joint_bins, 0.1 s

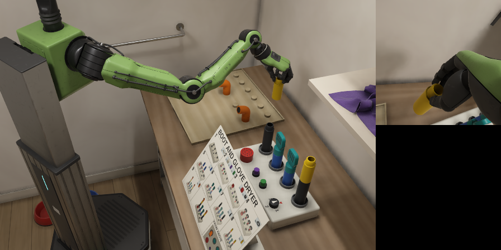R joints 51 39 67 -87 48, 617 -573 314, 18 -4 -98, 34 -93 10, 21, tips 14 28 124, 24 63 125, 7 64 125, -10 43 56. Torso joints 787. Base. Camera -558 -1097 1187, 57 48 -67, 64 -77 -2

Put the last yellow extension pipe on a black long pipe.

128 130 129 126 129 14 128 128 128 128 128 128 128 128 128 128 128 128 128 128 128 128
